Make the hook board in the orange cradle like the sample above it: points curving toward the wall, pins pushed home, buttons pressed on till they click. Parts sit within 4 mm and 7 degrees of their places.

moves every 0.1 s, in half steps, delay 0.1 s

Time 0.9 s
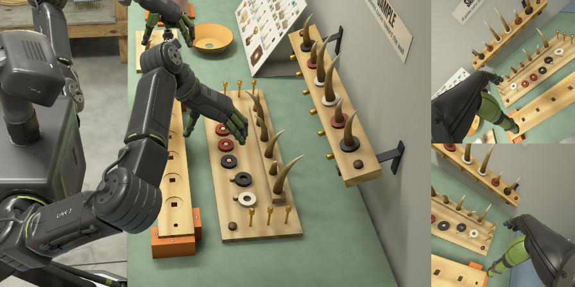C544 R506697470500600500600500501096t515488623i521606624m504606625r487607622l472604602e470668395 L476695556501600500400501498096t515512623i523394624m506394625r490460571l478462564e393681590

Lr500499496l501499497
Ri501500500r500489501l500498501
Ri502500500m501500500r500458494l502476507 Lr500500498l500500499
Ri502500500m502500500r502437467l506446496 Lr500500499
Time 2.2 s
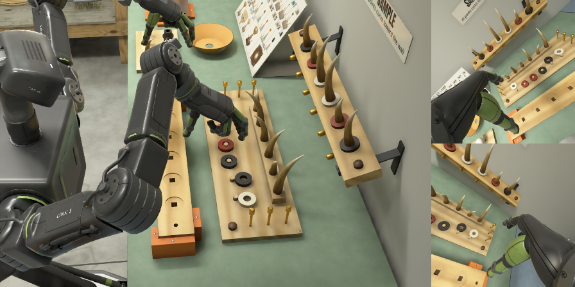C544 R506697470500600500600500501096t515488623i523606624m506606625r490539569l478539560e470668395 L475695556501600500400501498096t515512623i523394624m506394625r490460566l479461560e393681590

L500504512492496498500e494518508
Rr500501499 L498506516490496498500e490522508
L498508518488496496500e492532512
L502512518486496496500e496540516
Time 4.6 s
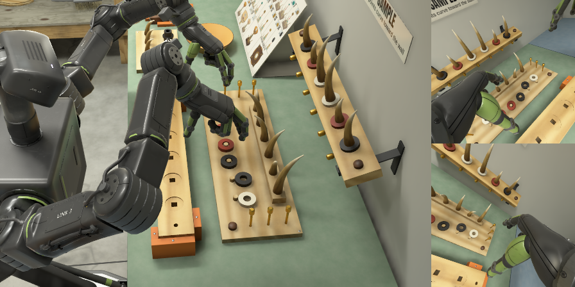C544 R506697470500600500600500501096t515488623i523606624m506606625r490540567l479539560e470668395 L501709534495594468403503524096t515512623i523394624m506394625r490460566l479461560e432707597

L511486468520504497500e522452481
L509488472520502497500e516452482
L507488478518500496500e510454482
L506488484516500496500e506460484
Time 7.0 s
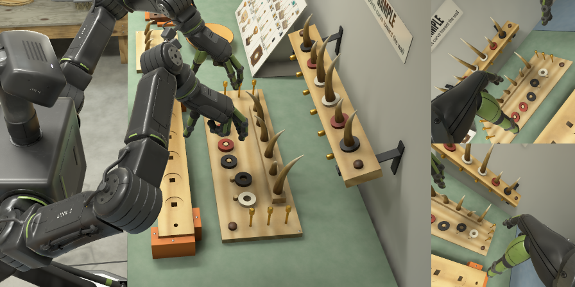C544 R506698470500600500600500501096t515488623i523606624m506606625r490540567l479539560e470668395 L506703526500600500403500524096t515512623i523394624m506394625r490460566l479461560e437683587

R488506512514502510500e498498494
R482508516518504514500e494494492
R477508523524504517500e494496490
R471510529531506521500e496500486
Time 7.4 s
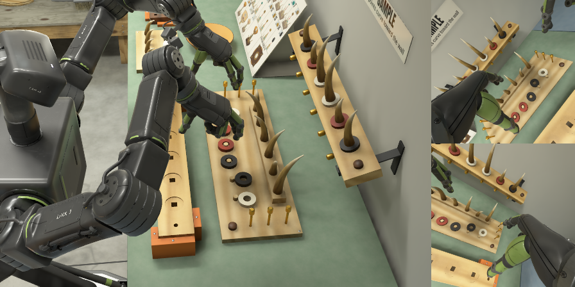C544 R503700474492599512600508500096t515488623i523606624m506606625r490540567l479539560e470668394 L506703526500600500403500524096t515512623i523394624m506394625r490460566l479461560e437683587

R467508533537510525500e496500484
R463504537541514533500e494500482
R459496539545518539500e494500482
R457488541549522545500e493502478
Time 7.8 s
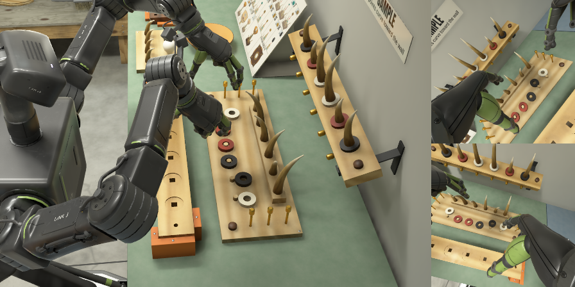C544 R495701483474587541595530497096t515488623i523606624m506606625r490540567l479539560e469668391 L506703526500600500403500524096t515512623i523394624m506394625r490460566l479461560e437683587

R457478541551526551500e491502476
R459466541553530557500e489502476
R467452539556534565500e489502474
R477438533560540570500e489502472
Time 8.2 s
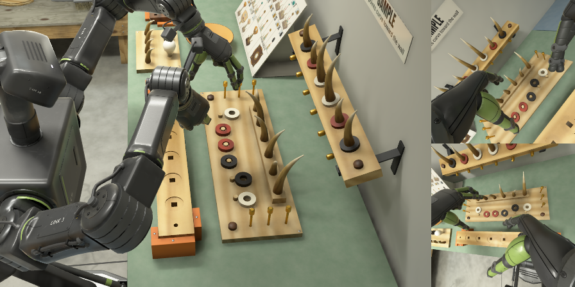C544 R486694495458550576575566498096t515488623i523606624m506606625r490540567l479539560e467668386 L506703526500600500403500524096t515512623i523394624m506394625r490460566l479461560e437683587

R491426524560542576500e489504470
R506414514560544580500e487504470
R522406503562546584500e487506470
R540406489562546588500e485506468
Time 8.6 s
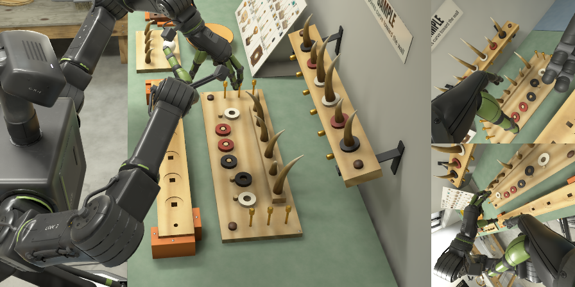C544 R486675501477488597529594518096t515488623i523606624m506606625r490540567l479539560e464668380 L506703526500600500403500524096t515512623i523394624m506394625r490460566l479461560e437683587

R557412471562546592500e485506468
R575420452562548594500e483508466
R588440436562550596500e483508468
R594462422563550598500
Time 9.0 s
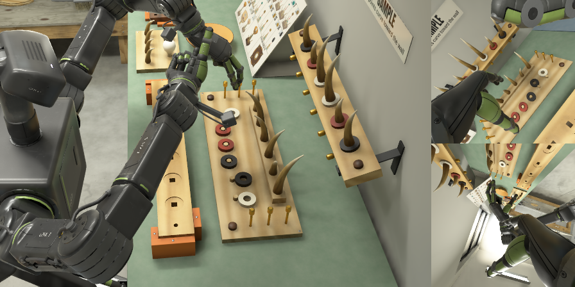C544 R503655493536448578479577561096t515488623i523606624m506606625r490540567l479539560e460669373 L506703526500600500403500524096t515512623i523394624m506394625r490460566l479461560e437683587

R596482410562550596500
R593502398562550594500
R587520386564552592500e481512468
R573532378564552588500e483516468
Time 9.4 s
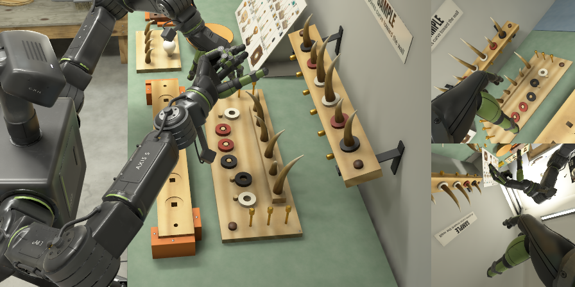C544 R526654470590470530474517595096t515488623i523606624m506606625r490540567l479539560e456671367 L506703526500600500403500524096t515512623i523394624m506394625r490460566l479461560e437683587

R557544377560552584500e481516468
R537552379558550579500e479514471
R519562385556550577500
R499566398552548573500
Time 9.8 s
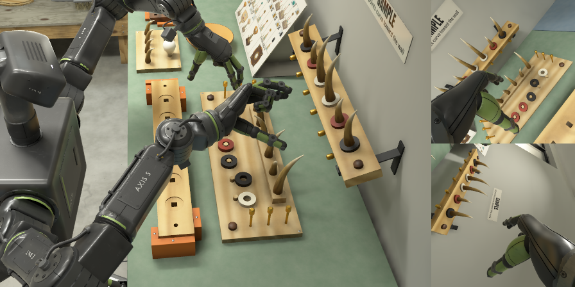C544 R538667442596527492517467593096t515488623i523606624m506606625r490540567l479539560e452674360 L506703526500600500403500524096t515512623i523394624m506394625r490460566l479461560e437683587

R484570410548546569500
R470570423542542565500
R460564435538538563500
R453558447531534557500
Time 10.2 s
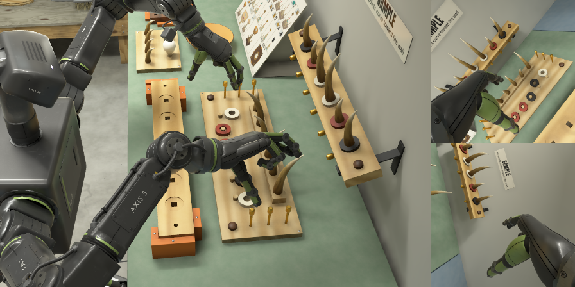C544 R533685423564575483564460565096t515488623i523606624m506606625r490540567l479539560e447678354 L506703526500600500403500524096t515512623i523394624m506394625r490460566l479461560e437683587

R447552457527530553500
R445546465523528549500
R449536473519524544500
R451528479515518538500
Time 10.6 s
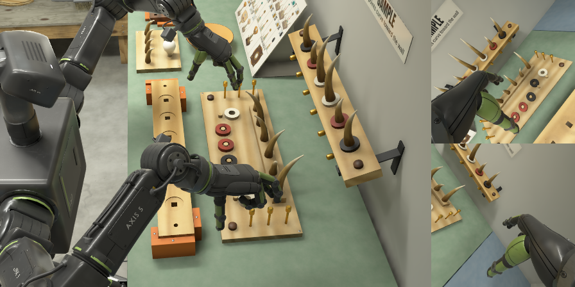C544 R520698415527596491589479541096t515488623i523606624m506606625r490540567l479539560e444681350 L506703526500600500403500524096t515512623i523394624m506394625r490460566l479461560e437683587

R458522483513516532500
R464516487509512526500
R472512491507508520500
R480506495504506514500
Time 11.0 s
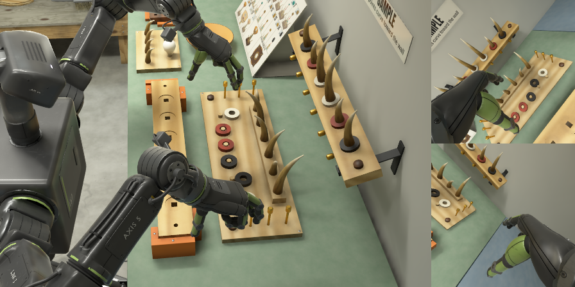C544 R511703412505600498595496530096t515488623i523606624m506606625r490540567l479539560e442682348 L506703526500600500403500524096t515512623i523394624m506394625r490460566l479461560e437683587

R488502496
hold
hold
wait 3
R498498500
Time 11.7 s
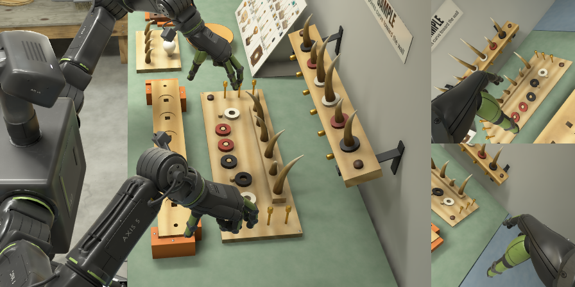C544 R509704411500600500596500528096t515488623i523606624m506606625r490540567l479539560e442683348 L506703526500600500403500524096t515512623i523394624m506394625r490460566l479461560e437683587

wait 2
B500502502
B500510510
B500523523
B500533532
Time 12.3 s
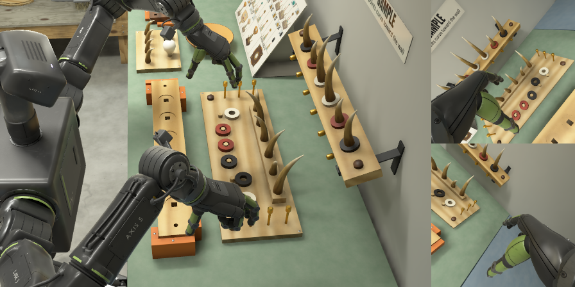C544 R510704414500600500595500530096t515488623i523606624m506606625r490540567l479539560e443683350 L505703529500600501402500522096t515512623i523394624m506394625r490460566l479461560e436683589

B499533532
B500522521
hold
hold
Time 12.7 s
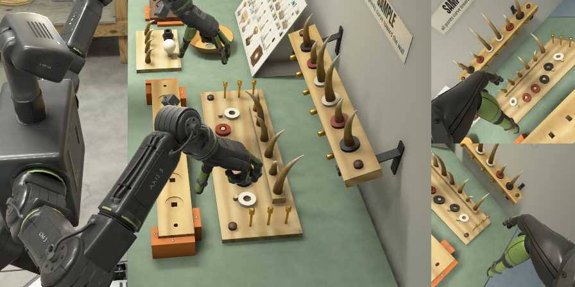C544 R512703440500600498593500537096t515488623i523606624m506606625r490540567l479539560e452683367 L499704554500600499401500514096t515512623i523394624m506394625r490460566l479461560e424683604

L501494476
R498498500
hold
hold
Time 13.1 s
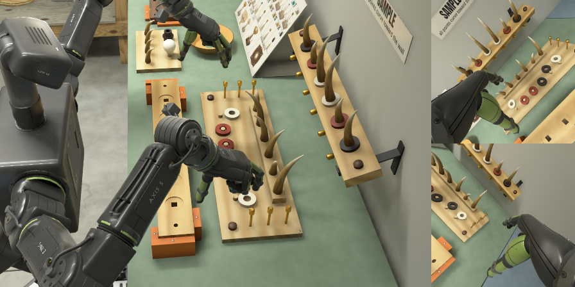C544 R513704434500600500593500537096t515488623i523606624m506606625r490540567l479539560e452683366 L499703548500600500401500515096t515512623i523394624m506394625r490460566l479461560e425683603

hold
hold
hold
R502508506500496500500t500510501i500486501m500489500 L504510490t500490501i500514501m500511500
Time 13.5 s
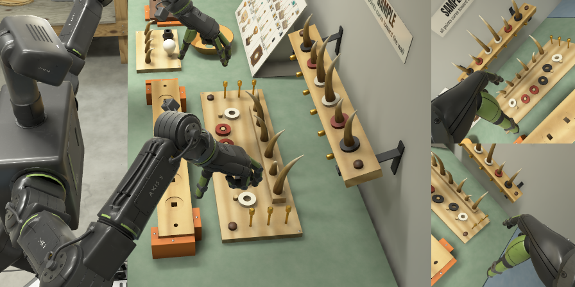C544 R513703436500600500593500537096t515488623i523606624m506606625r490540567l479539560e452683367 L499703550500600500401500515096t515512623i523394624m506394625r490460566l479461560e425683604

R505520522500492500500t500512501i500485501m500488500 L508526482t500488501i500515501m500512500
R511540540500488500500t500514501i500488500m500488500 L517552466t500486501i501512500m500512500
R517558556500484500500t500512500i501489500m500488500 L525572451t500488500i501511500m500512500
R522570563502478500500t500512500i501495500m500488500 L531584441500500498500t500488500i500505500m500512500
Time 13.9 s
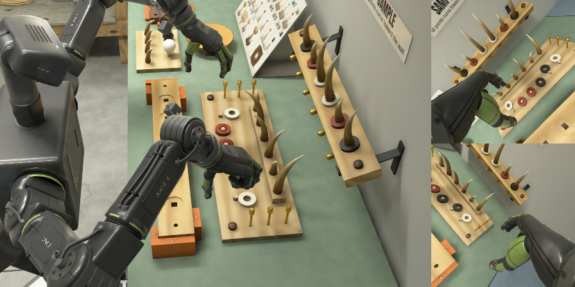C544 R515710442500600499590500543074t515502624i523590625m506593625r490540567l479539560e455683368 L502712544500600500401500515074t515498624i524410625m506407625r490460566l479461560e428683603

R524576567502476498500t500505500i500495500m500495500e541510527 L532588437t500495500i500505500m500505500e549498477
R522576569502476498500t500504500i500497500m500495500 L530590437t500496500i500503500m500505500e553498471
R520576572502476500500t500504500m500498500r500500499l500500499 L528590437t500496500i500503500m500502500e561504466
R522574571502478500500t501517498i499492499m500492498r500500497l500500498 L529588441500500498500t501483498i499508499m500508498r500500497l500500498e565510462
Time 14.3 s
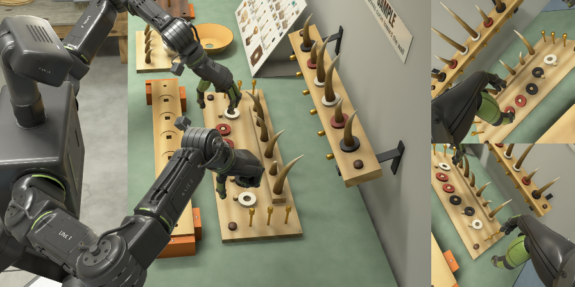C544 R520727457500600500581500559057t515510624i524583625m506583625r490540567l479539560e464686374 L510732531500600501401500515057t515490624i524417625m506417625r490460566l479461560e439683598

R522574571502478498500t500505500i500497500m500497500r500500499l500500499 L527584443t500495500i500503500m500503500r500500499l500500499e563514462
R522574567502478498500t500496500i500501500m500501500r500500501l500500501 L523580451t500504500i500499500m500499500r500500501l501500500e559520462
R520570562502478498500 L519570460e549522469
R515568554502482498500 L511556474l500500501e535522479
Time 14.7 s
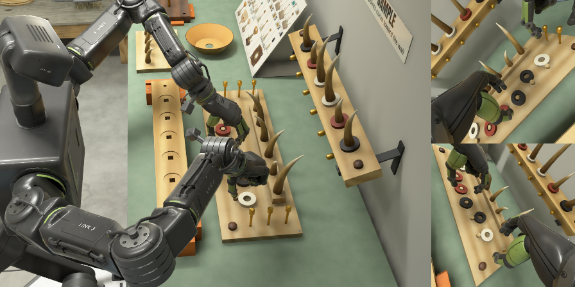C544 R525744472500600500570500572050t515515624i524580625m506580625r490540566l479539559e476690384 L516750519501600501401501515050t515485624i524420625m506420625r490460566l479461559e452686589

R513562544502486498500 L504538488e520518489
R507546528502490498500 L500516496
R502532514 L498504498500500498500
R500514504
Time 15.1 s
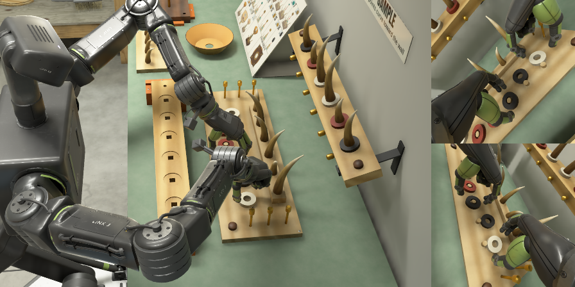C544 R528756481501600501562499578054t515512624i524581625m506582625r490540566l479539560e483696392 L517757516501600501401501515054t515488624i524419625m506419625r490460566l478461560e458690586

hold
hold
R498498500
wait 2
L498498502
L498498504
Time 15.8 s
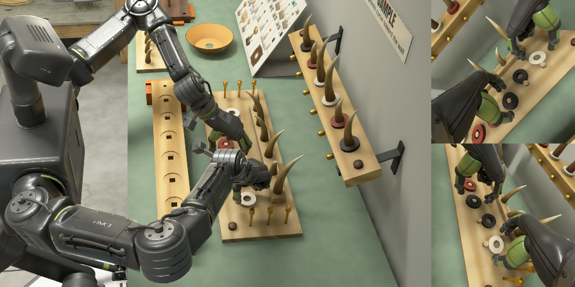C544 R528758481501600501563498578054t515512624i524581625m506582625r490540566l479539560e483697392 L517758516502600501401502515054t515488624i524419625m506419625r490460566l478461560e458690586

hold
hold
hold
R500510498 L500508500
R502522498 L502520502
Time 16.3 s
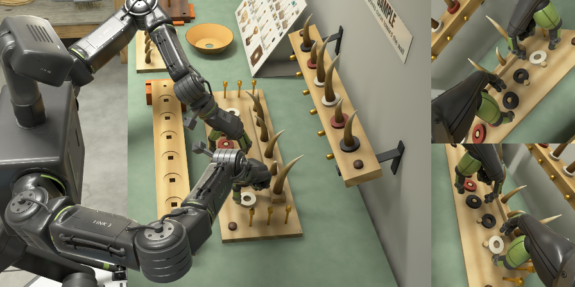C544 R528758481501600501563498578054t515512624i524581625m506582625r490540566l479539560e483697392 L517758517502600501401502515054t515488624i524419625m506419625r490460566l478461560e457690586

R502528500498500500500 L502526502
R500524500 L500524500
R498514500 L498512500
hold
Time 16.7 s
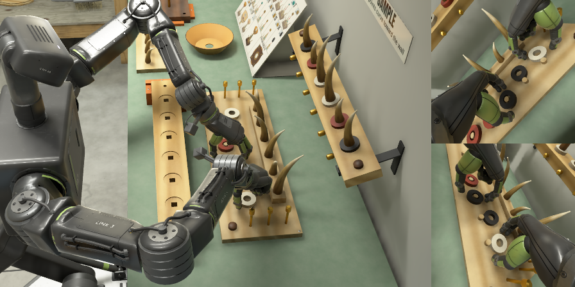C544 R529763481501600500562499578054t515512624i524581625m506582625r490540566l479539560e484700393 L518763517502600501401502515054t515488624i524419625m506419625r490460566l478461560e459693586

hold
hold
Rt500506500i500495500m500495500 Lt500494500i500505500m500504500
hold
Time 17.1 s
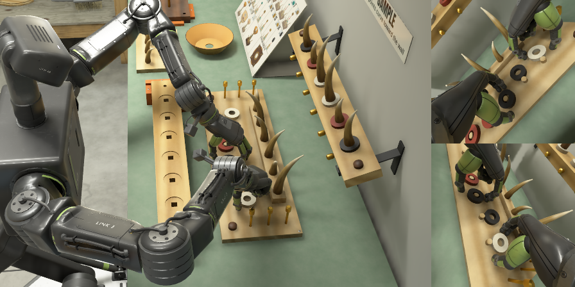C544 R529764481501600500562499578054t515512624i524581625m506581625r490540566l479539560e484700393 L518763517502600501401502515054t515488624i524419625m506419625r490460566l478461560e459693586

Ri500495500m500495500 Li500505500m500505500
Rt500504500i500496500m500496500 Lt500496500i500504500m500504500
Rt500508499i500496499m500496499r500500499l500500499 Lt500501500i500501500m501500500
Rt502523495i499489498m500490497r500500497l501500498 Lt501486498i499507499m500505499r500500498l500500499
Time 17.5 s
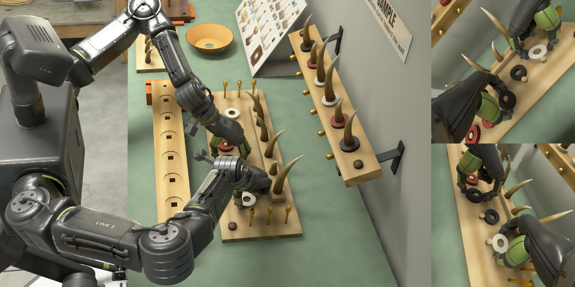C544 R529764481501600500562499578042t515518624i524575625m506575625r490540566l479539560e484700393 L518763517502600501401502515042t515482624i524425625m506425625r490460566l478461560e459693586

Rt503536488i498482496m500484495l501500497 Lt502471492i499514497m500512496r500500497l501500497
Rt503532490i498483497m500485496r500500497 Lt503464488i498518496m499516495
R498496500t502528492r500500497l501500497 L498496500t503471491i498517496m500513496r500500497l501499497
R498480500t502523494i498486497m500488497r500500497 L498482500t503474493i498516497r500500497
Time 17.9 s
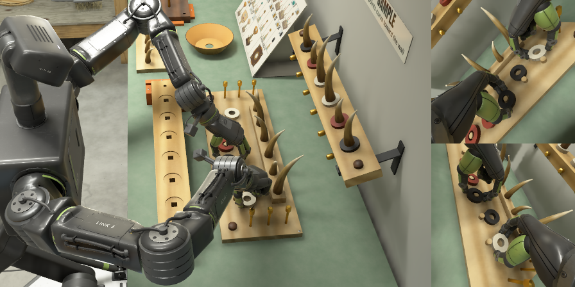C544 R529764481501600500562499578037t515522624i524574625m506574625r490540563l479539557e484700393 L518763517502600501401502515037t515478624i524425625m506426624r490460563l479461557e459693586

R494464500500498500500t501517496i499490498m500492498r500500497l501501498 L496464502t502482496i499512498m500509498r500500497l500500498
R478448511t501513498i499493499m500494499r500500497l500500498e492472500 L482448516500506500500t501490498i499508499m500505499r500500497l500500498e470476519
R455442523500496500500t501509498i499495499m500496499l500500498e492464506 L465444537500514500500t501493499i499506499m500503500l500500498e445478541
R427450540500492500500t501507499i499496499m500497499r500501497l500501498e494464512 L446454561500522500500t501495499i499505499m500502500r500499497l500499498
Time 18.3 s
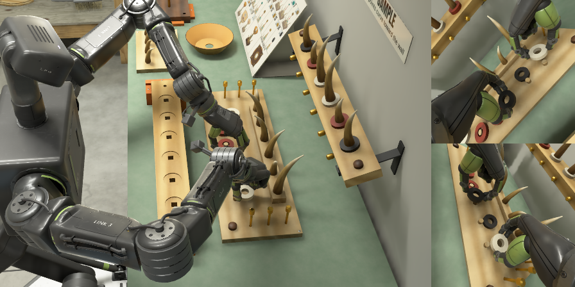C544 R526756482501600501562499579039t515520624i524574625m506574625r490540559l479539554e483697392 L516755520502600501402502518039t515480624i524425625m506426625r490460560l479460554e456690588

R409466548500490500500t501505499i499497499m500498499r500501499e497468520 L432472580500528500500t501496499i499504499m500501500
R399476555500490500500r499502500e501468530 L424482588498532502500t501495500i499505500r499499499
R395480557500490500500t501508499i499495500m500497500r499502500l500501500e503468538 L420484590498534502500t501491499i499506499m500503499r499499500
R395482557500490500500t501513498i499493499m500495499e503466546 L420484590500534500500t502485498i499509499m500505499
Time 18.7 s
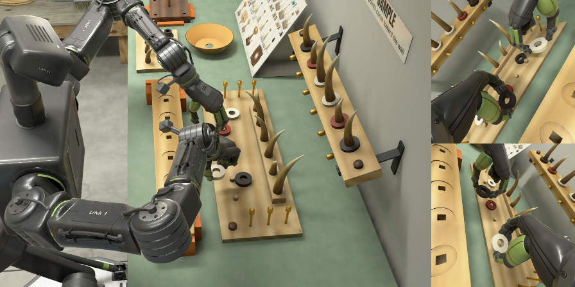C544 R506749493501600501556498583040t515519624i524574625m506574625r490541558l479540552e482689397 L501749537502600500408502539040t515481624i523426626m506426625r490459558l479459553e434694605

R395484555500490502500t501516497i499491499m500493499r500501499e503466554 L420486590502534502500t502485497r500499499l500499499
R403490550500490502500t501514497i499492498m500493498r500501498l500501499e503470558 L420486588500534502500t501487497
R415498542502492500500t501512498i499493499m500494499 L422486586500534502500t501489498i499507499m500503499r500499498
R441510530502494500500t500511498i499494499m500495499 L428494582500532502500t501492499i500506499l500500499
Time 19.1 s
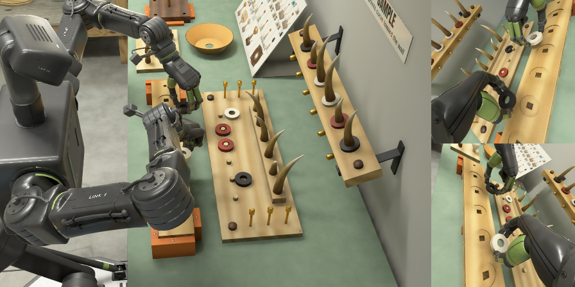C544 R485746506501600501550499587039t516520624i524574625m506574625r490543557l478542551e483682408 L483747557502600499420502560039t515480624i524426626m506426625r490458557l478458552e407710615

R466518515t500510498m500496499 L436502572500528502500t501493499m500502499
R486514504500498502500t500509499i499495499 L455512549502520502500m500502500
Rt500508499m501497499 L475518527502512502500i499505499
L490514512r500500501
